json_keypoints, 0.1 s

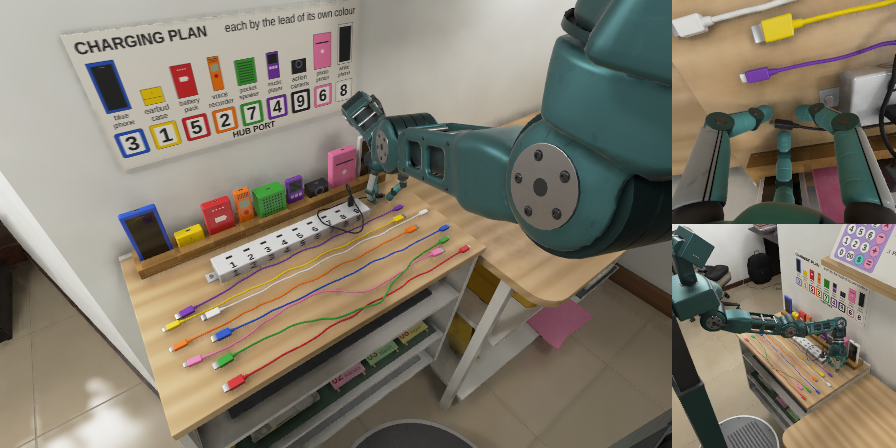R 574 -242 16, 2 0 -100, 67 75 1, 32, tips 0 -24 153, 21 12 153, -21 12 152. Base. Camera 10 283 592, 61 -42 -67, -55 -83 1
{"arm": {"points": [572.2, -241.6, 135.8, 556.6, -261.4, 15.6, 591.4, -222.3, 16.0], "thumb": [0.0, -24.3, 152.6], "index": [21.2, 12.3, 152.7], "middle": [-21.3, 12.3, 152.2]}, "base": [0.0, 0.0, 0.000]}

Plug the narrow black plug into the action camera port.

{"arm": {"points": [572.2, -241.5, 134.7, 558.9, -258.9, 14.5, 589.2, -225.0, 14.9], "thumb": [0.0, -18.3, 152.6], "index": [15.7, 9.3, 152.7], "middle": [-16.8, 9.8, 152.2]}}
